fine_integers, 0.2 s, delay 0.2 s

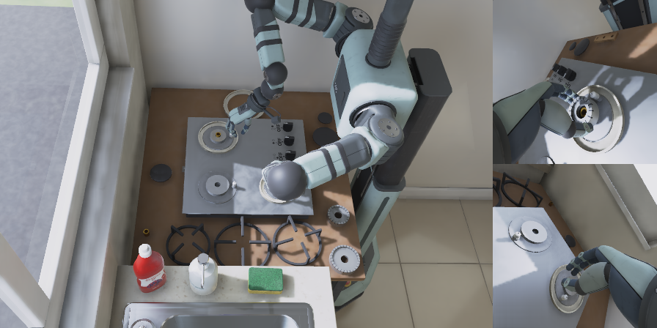R 406 -39 165, 0 1 -100, 98 18 0, 14, tips 12 26 105, 20 52 105, 5 53 106, -8 34 55. L 275 100 82, 1 0 -100, 26 97 0, 47, tips 12 -10 104, 20 -70 105, 5 -70 105, -8 -36 47. Base. Camera 497 981 1429, -7 -58 -81, -100 3 6
40621,-3897,16491,-20103,-24054,-41,1410,1241,2603,10470,2020,5233,10535,484,5312,10555,-815,3353,5548,27545,10022,8233,4136,31083,41,4682,1221,-1030,10433,2025,-6980,10524,491,-6966,10503,-819,-3575,4728,0,0,0

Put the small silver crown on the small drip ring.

40603,-3887,16500,-20100,-24052,-47,1448,1248,2576,10477,2018,5240,10534,478,5358,10602,-824,3384,5528,27510,10070,7751,4138,31083,48,3183,1369,-3253,10013,1902,-5744,10411,492,-5921,10312,-818,-3583,4731,-5,5,2
